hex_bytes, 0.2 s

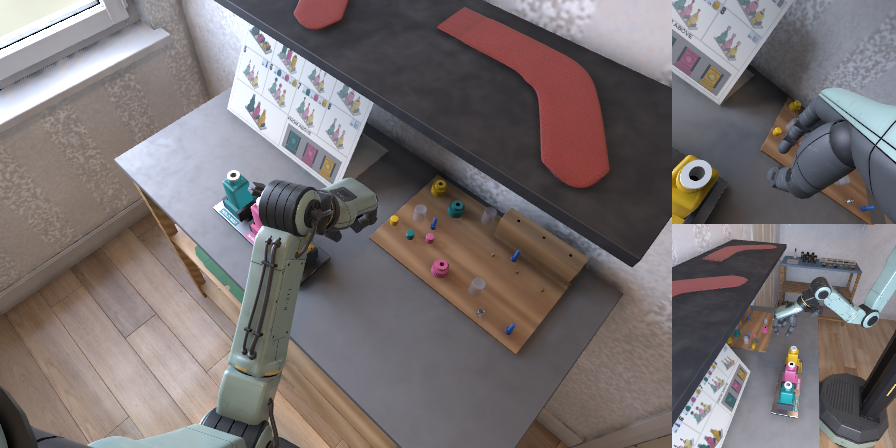R 6 746 486, 3 100 4, 68 -5 73, 11, tips 19 35 149, 21 77 150, 8 52 89, -13 49 79. Base. Camera 888, -1 83 55, 100 1 0

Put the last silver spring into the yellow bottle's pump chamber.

5D68A38A47FC7F77DEE69800800800800800800800800800800800800800800800
